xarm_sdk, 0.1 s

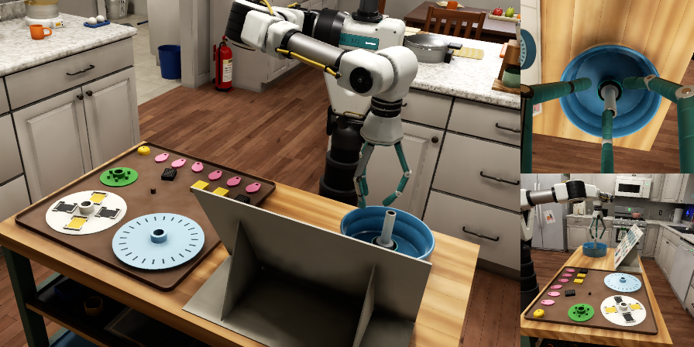R 509 177 155, 0 3 -100, -93 37 1, 48, tips 0 -30 199, 26 15 200, -26 15 200. Base. Camera 1444 299 728, -80 -33 -50, -41 91 5
arm.set_servo_cartesian([508.5, 177.3, 155.4, 179.4, 1.6, -112.0])
arm.set_gripper_position(232)
arm.move_thumb(0.0, -30.2, 199.4)
arm.move_index(26.1, 15.2, 199.5)
arm.move_middle(-26.3, 15.2, 199.6)
base.move(0.0, 0.0, 0.0)

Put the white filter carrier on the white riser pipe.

arm.set_servo_cartesian([528.0, 98.4, 149.4, 179.2, 1.4, -112.0])
arm.set_gripper_position(233)
arm.move_thumb(0.0, -30.3, 199.3)
arm.move_index(25.9, 15.5, 199.5)
arm.move_middle(-26.3, 15.4, 199.5)
base.move(-0.1, 0.0, 0.0)
